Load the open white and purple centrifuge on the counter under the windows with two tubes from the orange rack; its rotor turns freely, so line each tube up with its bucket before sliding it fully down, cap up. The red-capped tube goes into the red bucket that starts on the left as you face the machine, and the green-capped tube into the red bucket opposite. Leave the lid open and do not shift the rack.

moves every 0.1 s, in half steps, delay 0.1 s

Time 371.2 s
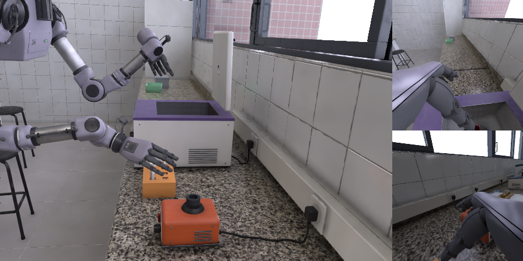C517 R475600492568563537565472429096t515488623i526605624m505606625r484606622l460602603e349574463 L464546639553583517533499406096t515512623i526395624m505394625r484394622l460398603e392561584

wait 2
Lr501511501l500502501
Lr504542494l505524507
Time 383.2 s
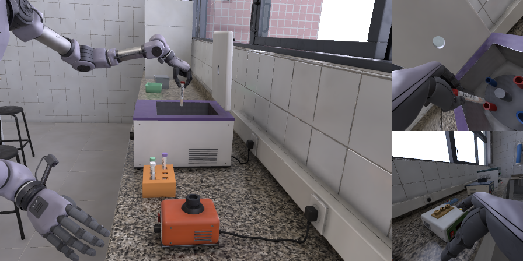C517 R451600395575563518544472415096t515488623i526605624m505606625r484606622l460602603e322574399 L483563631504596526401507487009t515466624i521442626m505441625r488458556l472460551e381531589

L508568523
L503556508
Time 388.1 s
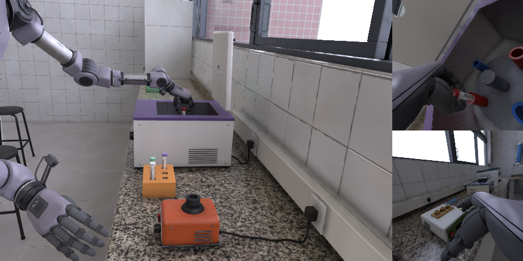C517 R451600395575563518544472415096t515488623i526605624m505606625r484606622l460602603e322574399 L484590633506594532401511488027t515474624i522432626m505432625r489460566l473463559e385542579

L494432473
L487440441
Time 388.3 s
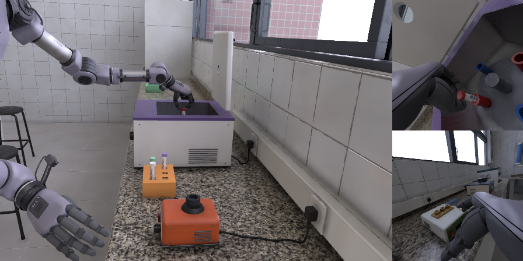C517 R451600395575563518544472415096t515488623i526605624m505606625r484606622l460602603e322574399 L484581631506594533401511488027t515474624i522432626m505432625r489460566l473463560e382540582

L481454414500504500500
L478472402500506500500
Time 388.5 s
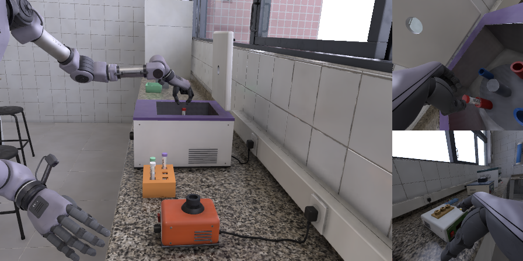C517 R451600395575563518544472415096t515488623i526605624m505606625r484606622l460602603e322574399 L482576625507594533401511489027t515474624i522432626m505432625r489460566l473463560e376540585

L479486399498508501500
L479494396497512499500
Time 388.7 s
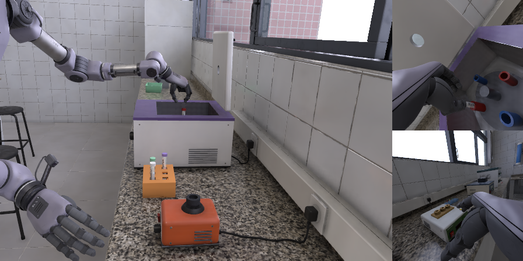C517 R451600395575563518544472415096t515488623i526605624m505606625r484606622l460602603e322574399 L480574614507594533401511491027t515474624i522432626m505432625r489460566l473463560e371541586

L478498395497516499500
L475500394497518499500
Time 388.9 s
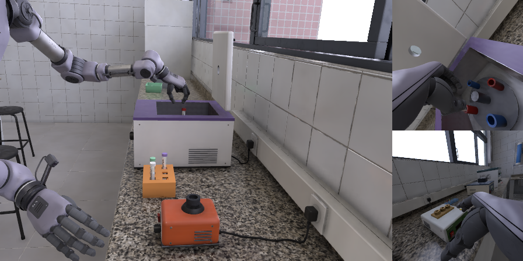C517 R451600395575563518544472415096t515488623i526605624m505606625r484606622l460602603e322574399 L477573600510594532401511497027t515474624i522432626m505432625r489460566l473463560e368543586

L476502396497520499500
L476502396499522498500
